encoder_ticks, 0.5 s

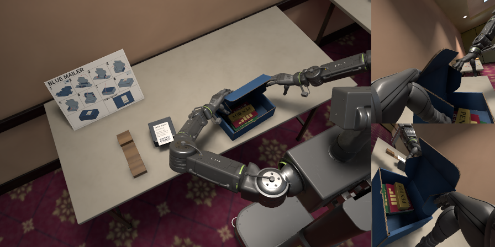R joints 100 58 -134 109 -6 -8 94, 522 -187 926, 22 20 -96, 71 64 29, 81, tips 12 -11 103, 19 91 103, 3 90 105, -10 90 102, -23 87 86. L joints 81 41 -117 83 33 29 74, 552 54 953, -5 -72 -69, -64 56 -53, 81, tips 15 8 103, 17 -91 103, 4 -90 105, -11 -90 102, -23 -88 86. Torso joints 772. Base. Camera -85 491 2112, 48 -15 -87, -45 -89 -9
3181,2703,518,3287,1976,1959,3120,81,12,-11,103,19,91,103,3,90,105,-10,90,102,-23,87,86,2971,2513,717,2997,2421,2381,2885,81,15,8,103,17,-91,103,4,-90,105,-11,-90,102,-23,-88,86,772,0,0,2048

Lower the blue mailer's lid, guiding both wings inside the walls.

3066,2739,591,3298,1918,1937,3104,81,12,-11,104,19,91,103,3,90,105,-10,91,102,-23,88,86,2972,2516,708,3072,2381,2245,2810,71,14,6,104,18,-87,105,4,-88,105,-11,-88,102,-24,-87,86,772,0,0,2048
